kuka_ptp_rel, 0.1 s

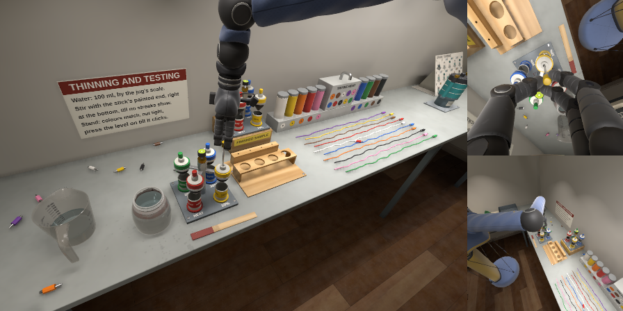R joints 112 54 -119 111 -72 9 11, 708 -360 267, 0 7 -100, -70 72 5, 0, tips 0 -13 177, 15 15 178, -15 1 174. Torso joints 832. Base. Camera 280 45 695, 53 -57 -63, -69 -72 7

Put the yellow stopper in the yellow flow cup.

PTP_REL {A1 -0.26, A2 -0.08, A3 -0.26, A4 -0.10, A5 0.40, A6 -0.25, A7 -0.04}
SET_torso({t1 1.3})
